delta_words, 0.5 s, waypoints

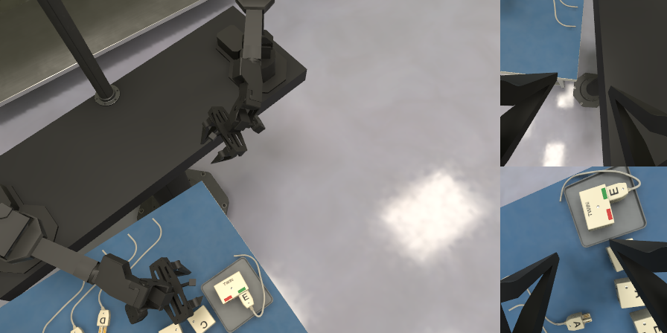R -169 1017 133, 36 91 19, 49 -1 -87, 65. L -135 970 489, -56 78 -26, -45 -3 89, 66. Camera 1127, -2 91 41, 100 2 0

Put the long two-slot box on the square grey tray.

R left 12 up 3 away 4 tipaway 0 L right 0 tipaway 0
